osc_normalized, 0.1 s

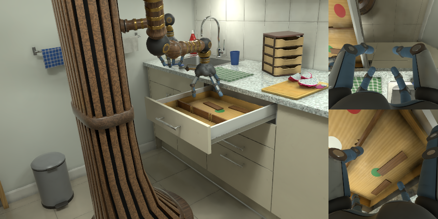R 567 85 881, 0 0 -100, 100 -6 0, 149, tips 0 -85 179, 144 0 160, 0 84 179, -144 0 159. L 538 399 1018, 0 0 -100, -70 71 0, 80, tips 0 49 179, 50 0 179, 0 -50 179, -50 0 179. Base. Camera -485 -1205 1413, 47 81 -35, 85 -53 -8

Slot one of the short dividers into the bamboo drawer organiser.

[-0.002, 0.006, -0.048, 0.002, -0.002, 0.018, -0.53, 0.000, 0.000, 0.000, 0.000, 0.000, 0.000, 0.000, 0.000, 0.000, 0.000, 0.000, 0.000, 0.000, 0.000, 0.000, 0.000, 0.000, 0.000, 0.18, 0.000, 0.000, 0.000, 0.000, 0.000, 0.000, 0.000, 0.000, 0.000, 0.000, 0.000, 0.000, 0.000, 0.000, 0.000]
